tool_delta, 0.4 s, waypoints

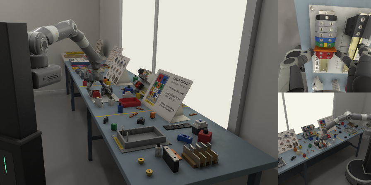R -326 567 1815, 0 100 1, 93 0 37, 67, tips 0 -46 176, 30 108 169, 0 44 178, -30 110 168. Base. Camera 608, 1 29 96, 100 -3 0

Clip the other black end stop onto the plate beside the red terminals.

R491499451500500498505t500498500i500515488m500502500r500514489 B500500500
